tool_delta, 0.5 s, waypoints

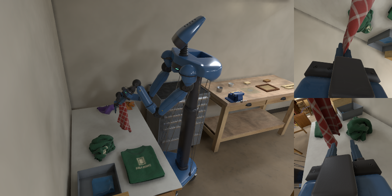R -251 1011 1571, 8 32 -95, -100 0 -8, 45. L -209 824 1423, -63 76 -16, 44 19 -88, 6. Base. Camera 1206, 1 48 88, 100 -3 0

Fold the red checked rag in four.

R499502495502499499500 L504492501502502506494 B500500500
